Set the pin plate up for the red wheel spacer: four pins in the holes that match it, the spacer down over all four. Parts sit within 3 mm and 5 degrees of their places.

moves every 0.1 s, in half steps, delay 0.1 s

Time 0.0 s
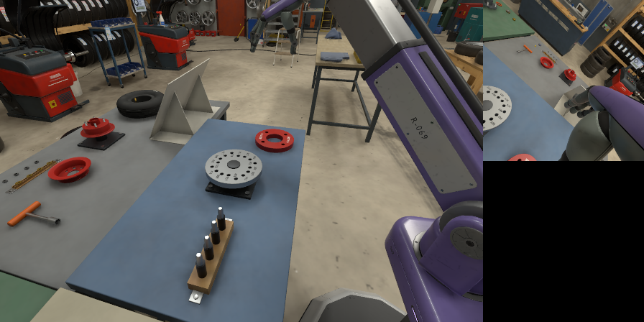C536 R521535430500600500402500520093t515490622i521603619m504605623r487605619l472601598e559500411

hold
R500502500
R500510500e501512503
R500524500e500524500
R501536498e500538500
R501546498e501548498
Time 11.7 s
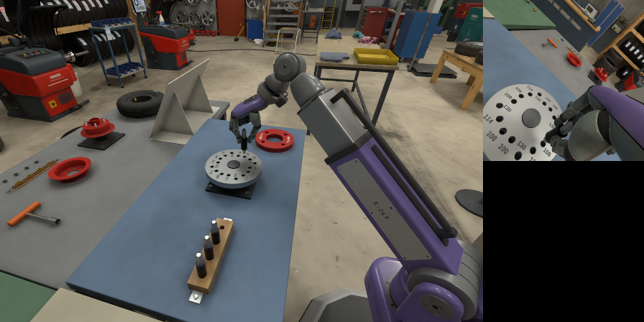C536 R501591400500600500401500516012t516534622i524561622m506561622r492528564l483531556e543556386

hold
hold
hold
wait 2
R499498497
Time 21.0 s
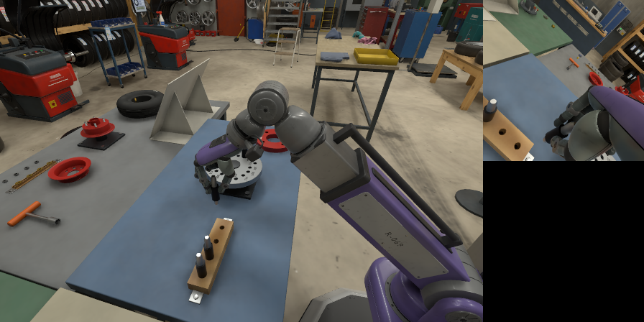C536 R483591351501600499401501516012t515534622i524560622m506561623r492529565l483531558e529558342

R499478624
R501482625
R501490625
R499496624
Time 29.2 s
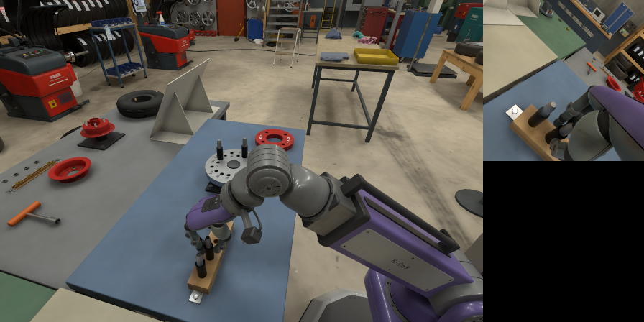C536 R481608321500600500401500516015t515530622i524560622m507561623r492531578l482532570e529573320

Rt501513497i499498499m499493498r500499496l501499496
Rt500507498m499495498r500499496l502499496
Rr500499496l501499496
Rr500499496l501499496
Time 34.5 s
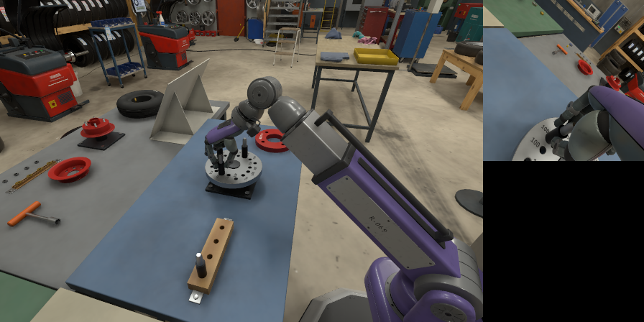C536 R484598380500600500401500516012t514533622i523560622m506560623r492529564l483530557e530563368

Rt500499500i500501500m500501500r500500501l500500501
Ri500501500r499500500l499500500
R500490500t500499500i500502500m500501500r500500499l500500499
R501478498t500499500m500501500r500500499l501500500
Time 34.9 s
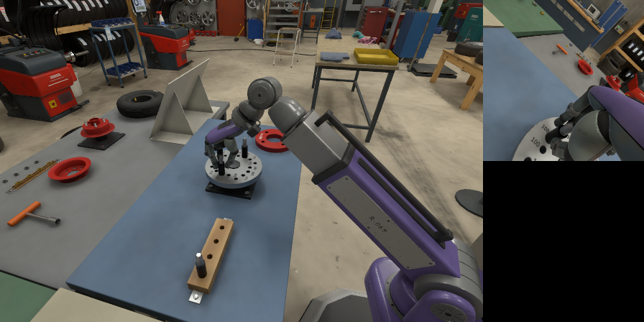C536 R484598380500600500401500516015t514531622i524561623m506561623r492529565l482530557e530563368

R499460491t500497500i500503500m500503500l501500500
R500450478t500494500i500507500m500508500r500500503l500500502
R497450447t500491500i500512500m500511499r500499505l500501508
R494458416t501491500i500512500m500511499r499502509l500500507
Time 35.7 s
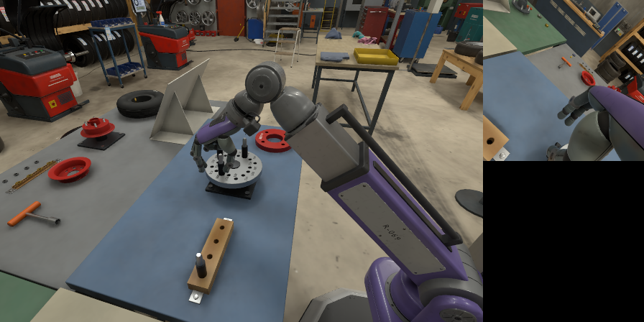C536 R482585357500600500401500516041t515520622i524577623m506576623r492530575l482531567e528552352

R490500382l500501502
R490502381l500501502
R490508381
R492514383
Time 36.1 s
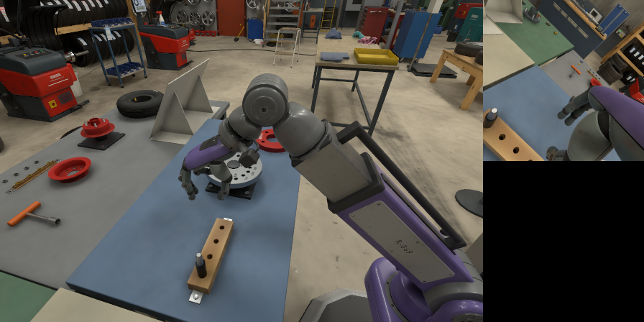C536 R480586334500600501401500516042t515519622i524577623m506576623r492531578l482532569e526552332

R491526396
R492534409
R494536438
R498530467
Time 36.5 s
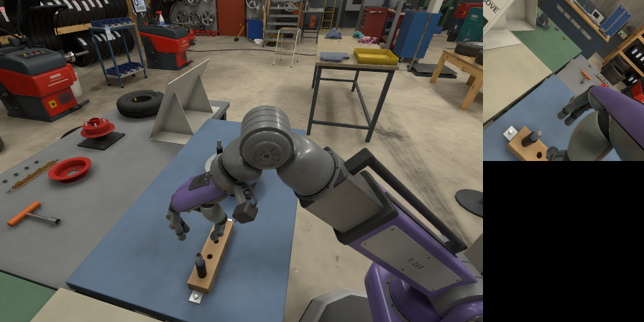C536 R478591314500600500401500516042t515519622i524577623m506576623r492531578l482532570e525556315

R500516489
R501506498
hold
hold
hold
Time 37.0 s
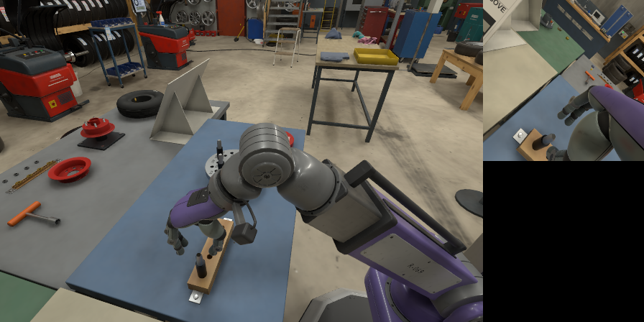C536 R478594311500600500401500516042t515519622i524577623m506576623r492531578l482532570e525560312

hold
R503500503
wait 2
R499498502
hold
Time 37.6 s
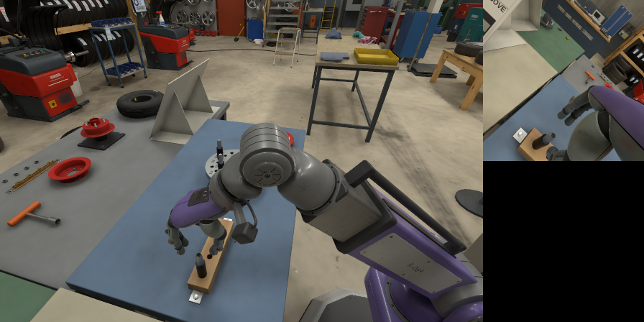C536 R478594311500600500401500516042t515519622i524577623m506576623r492531578l482532570e525560312

hold
R502522501t500503500i500497500m500496500
R502544501t500505500i500496500m500495500
R502560501i500496500m500495500
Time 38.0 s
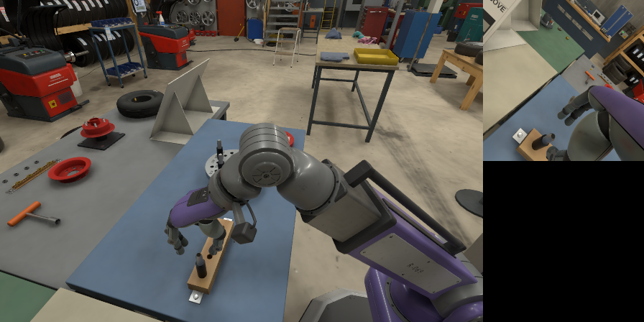C536 R478594311500600500401500516042t515519622i524576623m506576623r492531578l482532570e525561312

R502558501t500504500i500496500m500495500
R502546501t500503500m500495500
R501530503t500503500i500497500m500495500
R501514503t500504500i500497500m500495500
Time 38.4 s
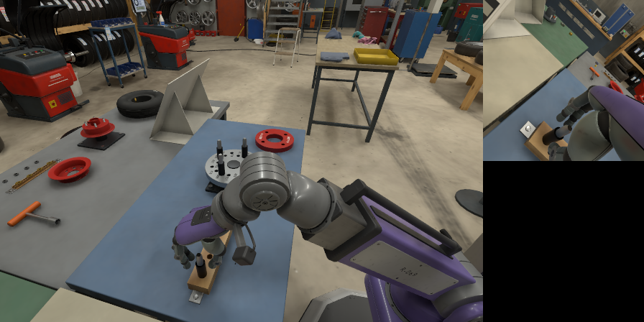C536 R478606311500600500401500516030t515525622i524571623m506568623r492531578l482532570e526571312

Rt500504500i500497500m500495500
Rt500504500i500497500m500495500
Rt500504500i500497500m500495500
Rt500504500i500497500m500495500
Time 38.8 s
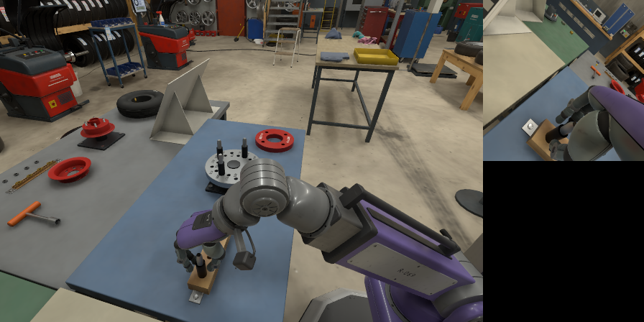C536 R478608311500600500401500516021t515529622i524567623m506562623r492531578l482532570e527572312

Rt500504500i500497500m500494500
Rt500499500i500497500m500499499
Rt500499500i500497500
Ri500496500
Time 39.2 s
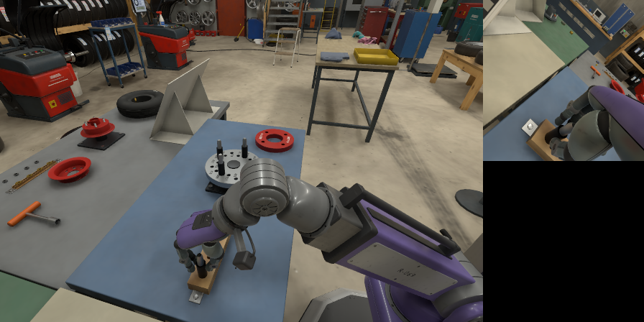C536 R478608311500600500401500516016t515531622i524564623m506559624r492531578l482532570e527572312

hold
Ri500496499
Ri500496499
Rt500502499i500501500
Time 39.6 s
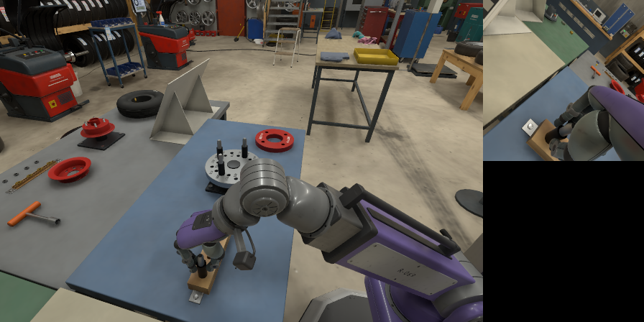C536 R478608311500600500401500516015t515530622i524560622m506559623r492531578l482532570e527572312

Rt500507498i499500500m500498499r500500499
Rt501508498i499499500r500499496l501499497
Rt501508498i499497499m500497499l501499496
Ri500495499m500496498r500499496
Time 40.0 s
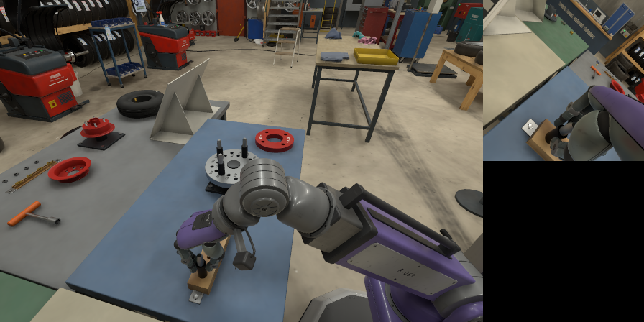C536 R478608311500600500401500516014t515531622i523560622m506559623r492531578l482532570e527572312

R500492500r500499496l501499496
R500482500r500499496l501500496
R501468503t500507498r500499496l501500496
R502454505i499497499m500497499r500499496l501500497
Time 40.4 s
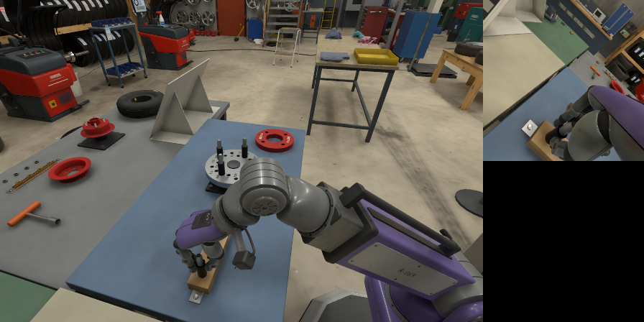C536 R478608311500600500401500516012t515532622i524560622m506559622r492530573l483531564e526571312

R508446523r500499496l501500497
R518444548t501508498i499496499m500496499r500499496
R528448577t501509497i499495499m500495498r500500496l500500498
R536454595r500500496l500500498
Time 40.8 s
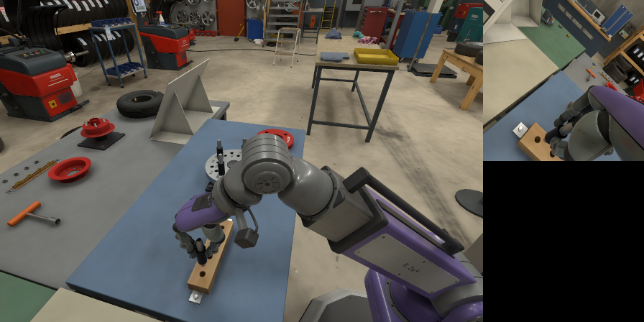C536 R478599313500600500401500516013t515532622i524560622m506559622r492529569l483531560e527564315

R539462605
R541468610r500500497
R540474612t501510497
R540478612
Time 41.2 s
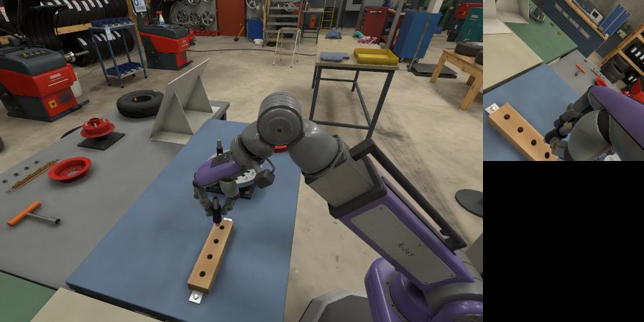C536 R486591334500600499401500516012t515532622i524559622m506559622r492528565l483531557e532557331

R540482614
R540488612
R542492613
R542496613
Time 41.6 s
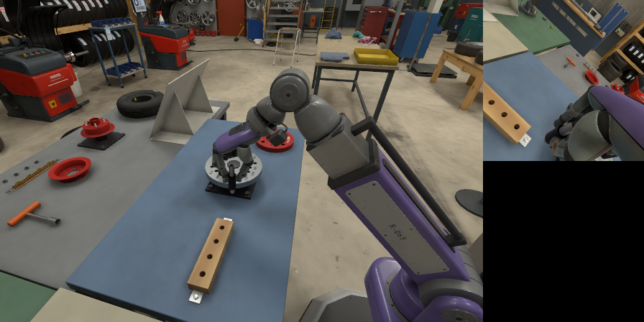C536 R493587355500600499401500516012t515532622i524559622m506559622r492528564l483531557e538554348

R540504608
R536516600
R527526575
R516530547
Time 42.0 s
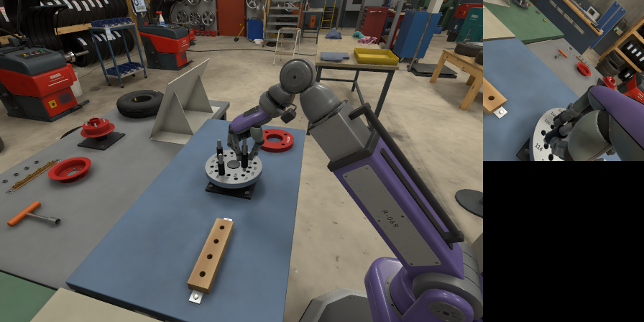C536 R501588376500600499401500516012t515532622i524559622m506559622r492528564l483531557e544555365

R507524520
hold
hold
hold
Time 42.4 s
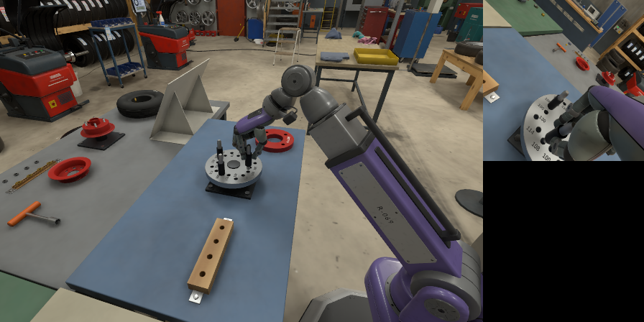C536 R503593382500600499401500516012t515532622i524559622m506559622r492528564l483531557e546559370

hold
hold
R501500498
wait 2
R500498500
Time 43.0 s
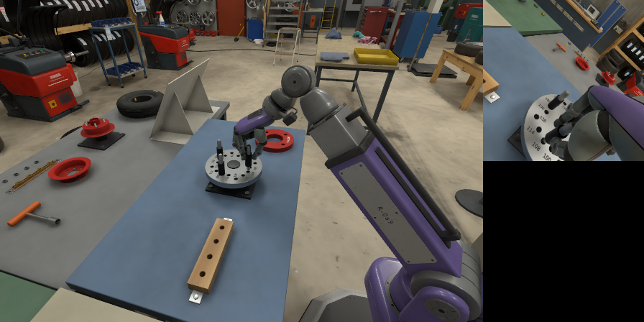C536 R503593382500600500401500516012t515532622i524559622m506559622r492528564l483531557e546559369

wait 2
R500500500
R500502500
R500506500
R502510501
R502512501
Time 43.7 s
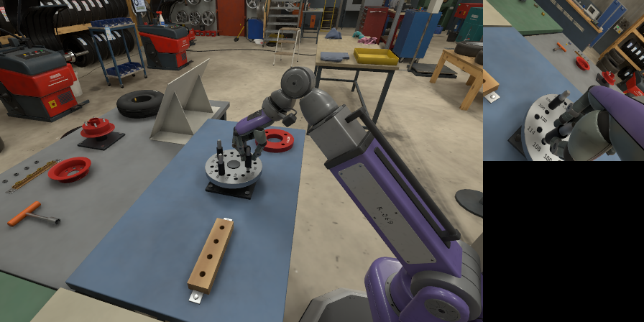C536 R503594382500600500401500516012t515532622i524559622m506559622r492528564l483531557e546560369

R502512501
R500510500
R500510500
R500512500
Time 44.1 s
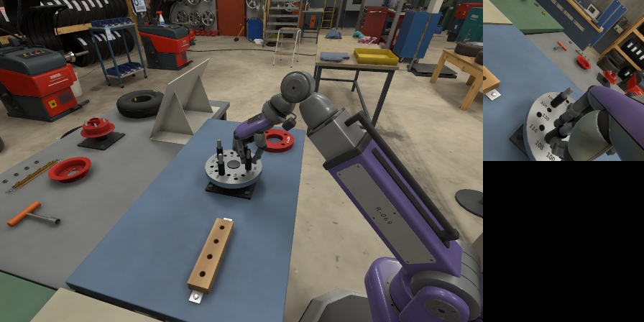C536 R503596382500600500401500516012t515532622i524559622m506559622r492528564l483531557e546562369

R502512501
R502508501
hold
R500500500
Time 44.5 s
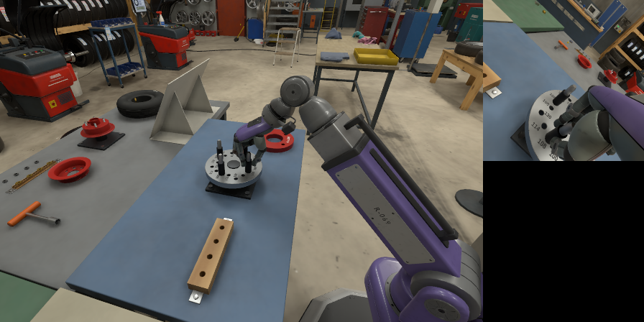C536 R503598382500600500401500516012t515532622i524559622m506559622r492528564l483531557e546564369

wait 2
R503500499t501505499i500498500m500497499
Rt500499500i500499500m500499500r500500499
R500500500i500501500m500501500r500499500
Rm500501500r499500500
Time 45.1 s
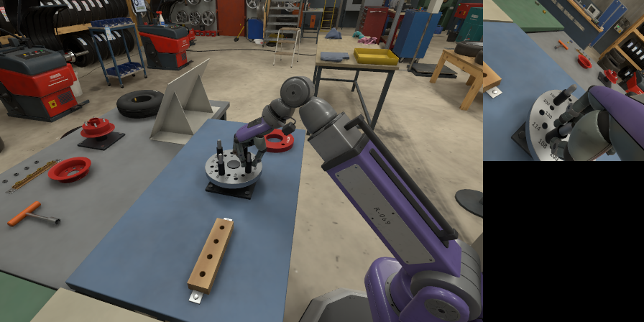C536 R503599382500600500401500516013t515532622i524559622m507559622r492528564l483531557e546564369

R500490500t500500499i500502501m500502500r500501500
R502476501t500499500r500501500
R500460511t500495500i500505501m500506500l500500501
R498456527498500499500t500492500i500509500m500509500r499501504l500499505
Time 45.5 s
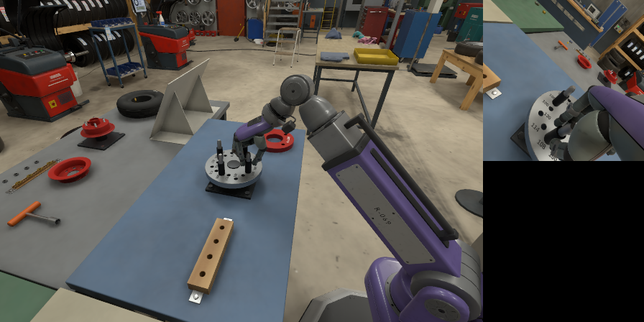C536 R503597382500600500401500516016t515530622i524561623m507561623r493529565l483531557e546563369

R493468562499502497500t500490500i500513500m500512500r499501506l500500508
R492484593500502496500t500490500i500513500m500512500l500500506
R496500616500502496500t500490500i500511499m500512500r500501503l500502508
R501512625500502496500t500489500i500511499m500511500r500501503
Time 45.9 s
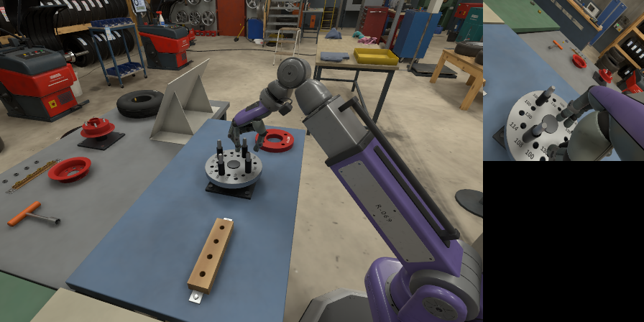C536 R502591389501600499401501516035t515522622i524572624m507571623r492530570l483530562e544556379

R508520623500502494500t500488500i500511499m500511500r500501503l500502505
R515526622500502494500t500488500i500511499m500511500r499501503
R522532620500502494500t500489500i500510499m500511500r499500502l500501502
R529536619500502494500t500493500i500507499r500500502l500501502
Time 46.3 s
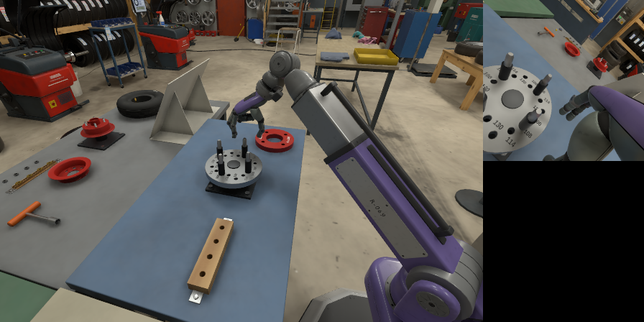C536 R503594416505600498402506517067t515506622i524588623m507588623r492531576l482532569e542557400

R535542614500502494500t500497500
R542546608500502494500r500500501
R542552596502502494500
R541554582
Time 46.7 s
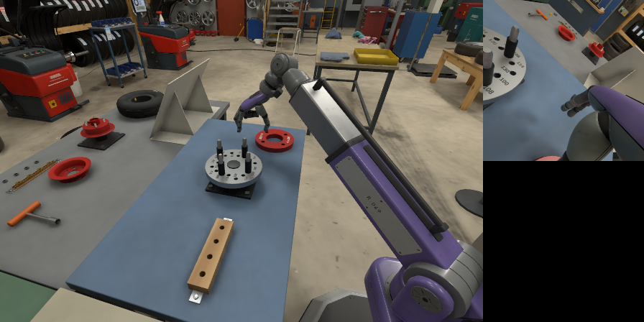C536 R509602438509600497402510518080t515500622i524595622m507595623r492531578l481533570e545562420

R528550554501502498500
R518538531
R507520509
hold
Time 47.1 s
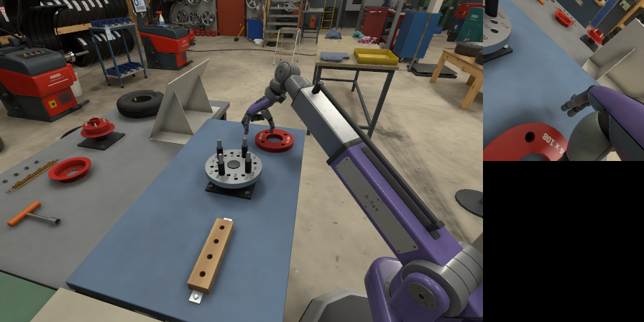C536 R515612450511599497403511519080t515500622i524595622m507595623r491531578l481533570e549569430

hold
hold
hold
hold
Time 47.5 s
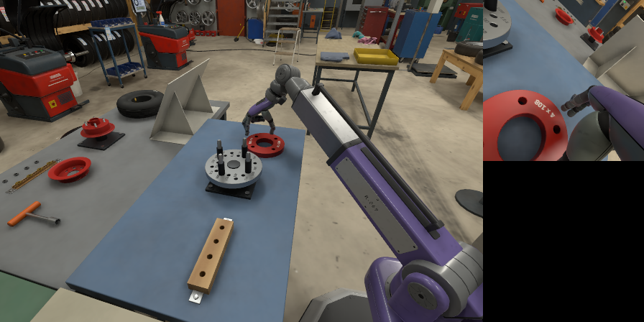C536 R516613451511599497403511519080t515500622i524595622m507595623r491531578l481533570e549570430

hold
R498484499
R493468495
R476456480
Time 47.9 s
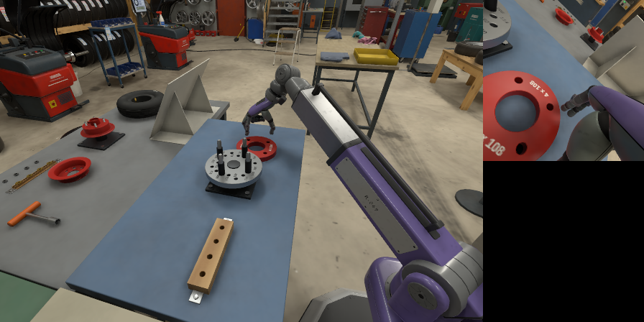C536 R516612451511599497403511519080t515500622i524595622m507595623r491531578l481533570e549570430

R453458460
R434486444
R426522441
R446542458
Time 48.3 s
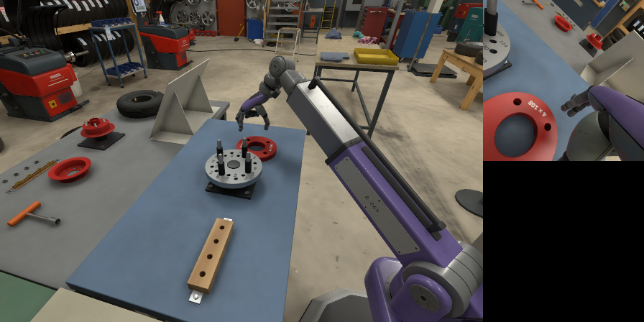C536 R508605445511599497403512520080t515500622i524595622m507595623r491531578l481533570e542564425

R471540476
R492522493
R499508497502500501500
hold
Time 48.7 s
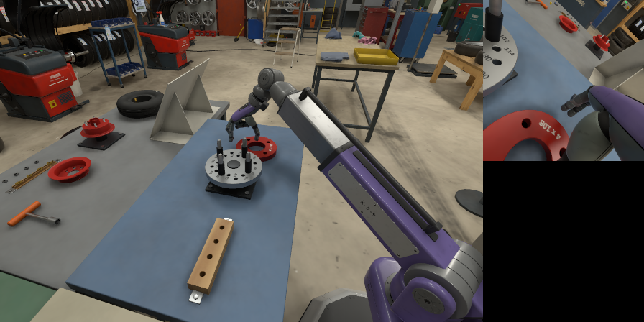C536 R500613439511599497403512520080t515500622i524595622m507595623r491531578l481533570e536570420

hold
hold
R494498493
R487498489
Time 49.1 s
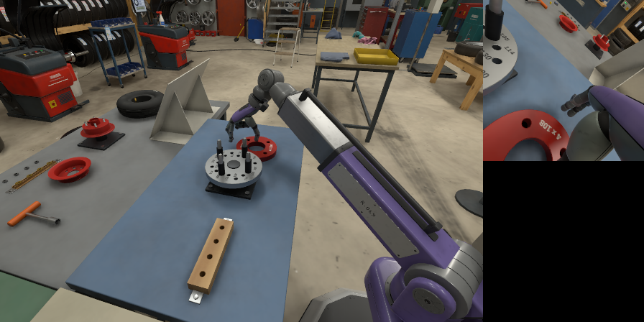C536 R500613439511599498403511520080t515500622i524595622m507595623r491531578l481533570e536570420

R484498485
R485500488
R490500492
hold
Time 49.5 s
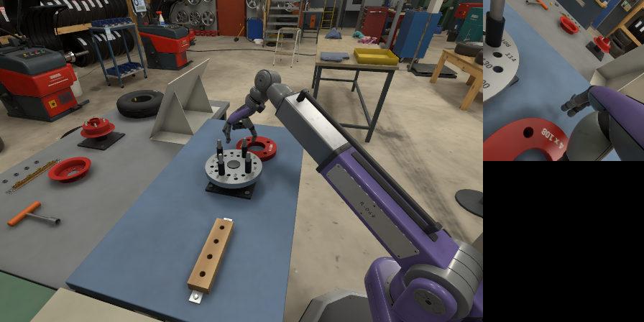C536 R497613436511599498403511520080t515500622i524595622m507595623r491531578l481533570e534570418

R501498498
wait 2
R500500500t500503500i500489501m500497500
R500506500t500505500i500488501m500495500
R500510500i500489501
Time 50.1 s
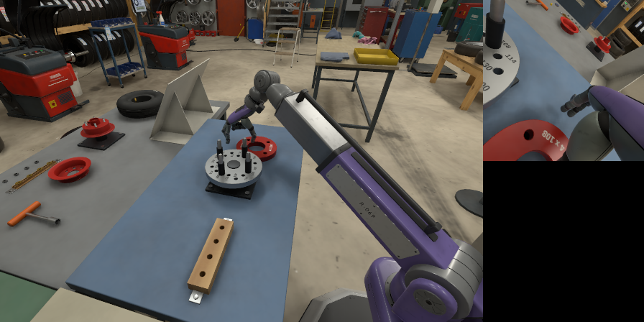C536 R497613436511599498403511520075t515501622i524589622m507593623r491531578l481533570e533571417

R503512499t500504500i500492500m500495500
R503510499t500503500i500493500m500495500
R501510498t500503500i500494500m500495500
R500510500t500504500i500495500m500495500
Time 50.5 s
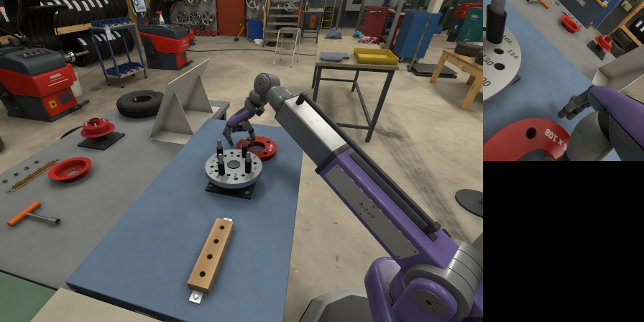C536 R497615436511599498403511520063t515506622i524579623m507588623r491531578l481533570e534573417

R500510500t500505500i500495500m500495500
R502510501t500505500i500496500m500495500
R501512498t500505500i500496500m500495500
R501510498t500505500i500496500m500495500
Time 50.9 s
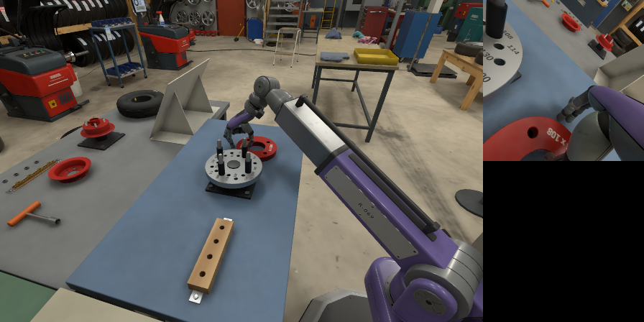C536 R497618436511599498403511520050t515512622i524572623m507581623r491531578l481533570e533575417

R501508498t499500500i500496500m500495500
Ri500496500m500495500
R500504500i500496500m500495500
Ri500496500m500495500
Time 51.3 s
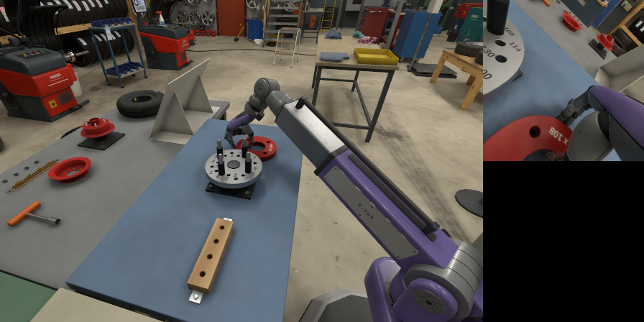C536 R497619436511599498403511520045t515512622i524567623m507575623r491531578l481533570e534576417

Ri500496500m500495500
Rt500501500i500501500m500495500
Rm500495500
Rm500495500
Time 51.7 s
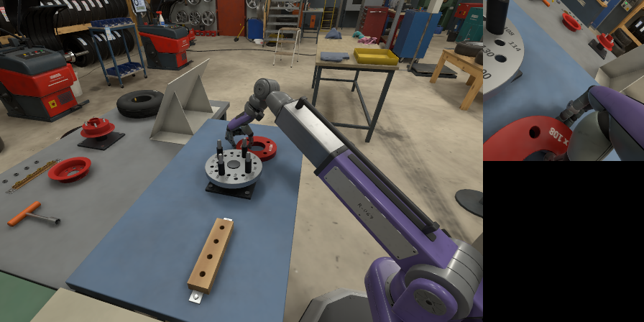C536 R497619436511599498403511520042t515512622i524566623m506570623r491531578l481533570e534576417

Rm500495500
Rm500496500
Rt500503499m499500500
Rt501520496i499492498m499493497r500499497l501499499
Rt503536489i498483495m499485493r500499496l502499496
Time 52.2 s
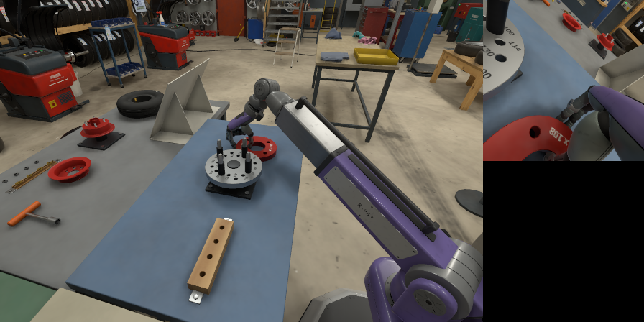C536 R497619436511599498403511520040t515512622i524567623m506566623r491531578l481533570e534576417

Rt505546483i497478493m499479490r500499496
Rm499479490r500499496l502500496
Rt505545482i496477493m500477490r500499496l502500496
Rr500499496l501499496
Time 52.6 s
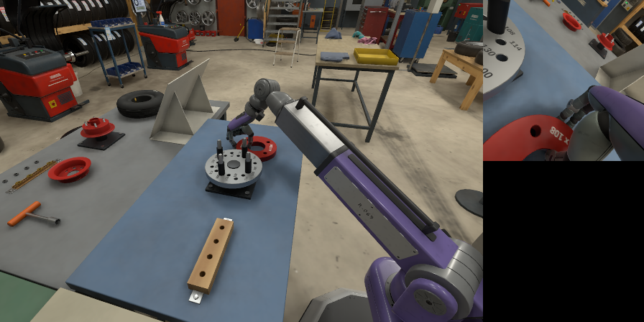C536 R497619436511599498403511520035t515515622i524565623m504565622r492530574l483532565e534576417

R500502500r500499496l501499496
Rt503545481m494478489r500499496l500499496
R501500498r500499496
R500496500r500499496l500500497
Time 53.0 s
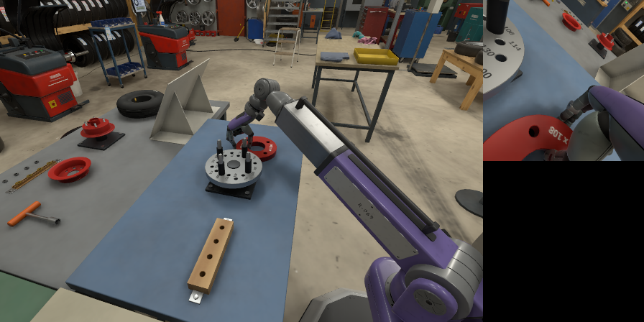C536 R497619436511599498403511520035t515515622i523565623m507565623r492529570l483530560e534576417

R499490502r500500496
R500482500
R501468498
R501454498i498476492r500500497
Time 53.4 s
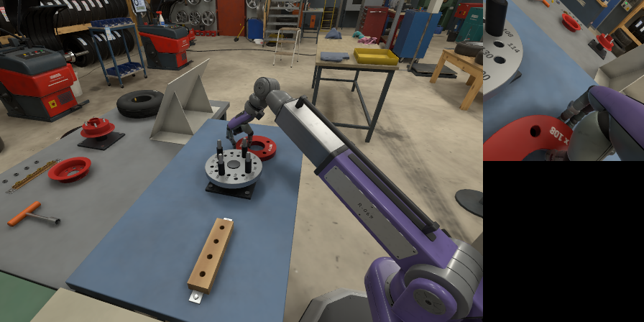C536 R497618436511599498403511520035t515516622i522565623m504565623r492528566l483530557e534575417

R501436498
R500416496
R495402485499498497500
R489396472499496497500
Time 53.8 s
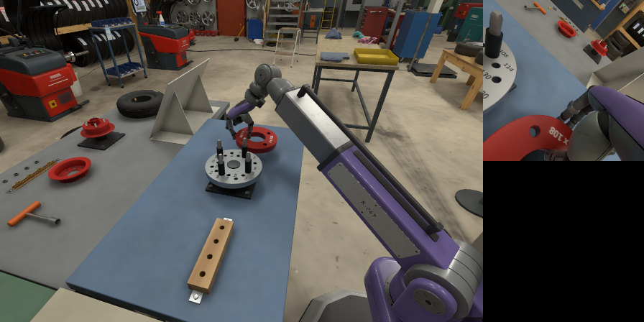C536 R497606436510599498402510520035t515515623i523565623m504565622r492528565l483530557e534567417

R481400454500492496500t503545481i497477492r500501498
R475404437500488496500
R468418421500484496500
R465430414498482495500
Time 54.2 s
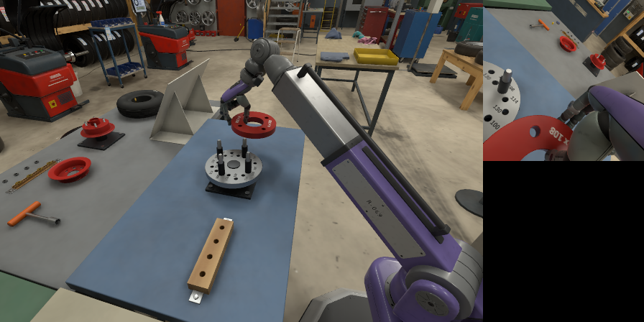C536 R494590428511599499402511515035t515515623i522565623m504565622r492529564l483530557e530550412

R460444405498478495500
R458456402498476495500
R458470398500476496500t502545481
R459480401500476496500
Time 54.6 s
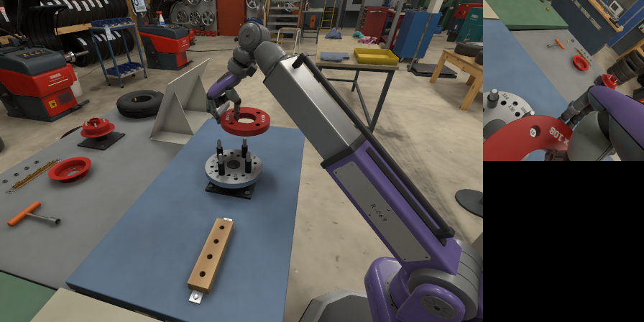C536 R485578408513599500401513499035t515515623i521565623m504565622r492529564l483530557e522541400

R463494408500480496500
R468506421498484495500
R476518439500490496500
R484522459499494497500
